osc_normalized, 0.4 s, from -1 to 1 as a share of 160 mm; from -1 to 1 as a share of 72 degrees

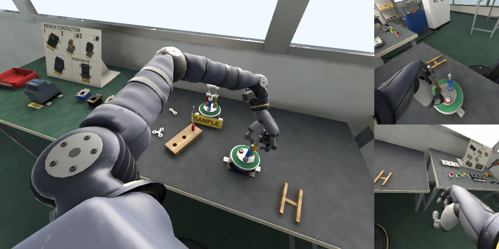R 360 -399 240, 0 26 -97, 100 0 0, 11, tips 17 28 106, 18 66 108, 6 43 74, -10 40 66, -21 39 59. L 512 155 124, -42 -5 -91, -10 99 0, 13, tips 18 -27 106, 17 -67 107, 7 -44 74, -10 -40 66, -21 -39 60. Base. Head 50 47. Camera 102 61 605, 44 52 -73, 76 -65 0

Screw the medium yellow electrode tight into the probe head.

[0.000, 0.000, 0.000, 0.000, 0.000, 0.000, 0.77, 0.000, 0.000, 0.000, 0.000, 0.000, 0.000, 0.000, 0.000, 0.000, 0.000, 0.000, 0.000, 0.000, 0.000, 0.000, 0.003, 0.004, -0.221, 0.000, 0.004, -0.001, 0.72, 0.000, 0.000, 0.000, 0.000, 0.000, 0.000, 0.000, 0.000, 0.000, 0.000, 0.000, 0.000, 0.000, 0.000, 0.000, 0.000, 0.000, 0.000, 0.000, 0.000]
